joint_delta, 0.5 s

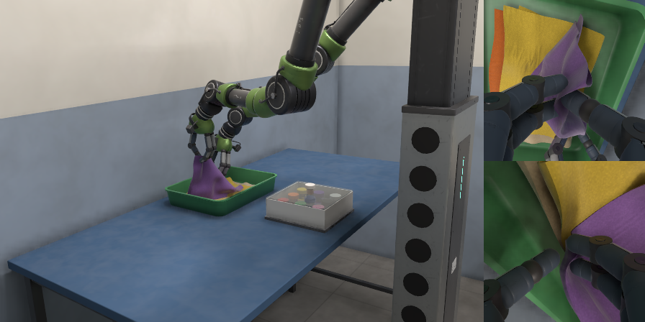R joints -11 34 27 3 -21 -152, 670 -55 62, 1 36 -93, -98 20 6, 7, tips 0 -13 144, 12 11 146, -12 12 146. L joints -18 15 77 -20 -53 -149, 616 78 162, 5 0 -100, 99 11 5, 0, tips 0 6 143, 12 -6 145, -12 -6 145. Torso joints 796. Base. Camera -417 1225 555, 58 -77 -26, -80 -59 -3

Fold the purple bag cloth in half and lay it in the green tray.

R500500500500500500544t500477501i500522501m500522500 Lt500483490i500514493m500514493 B500500500
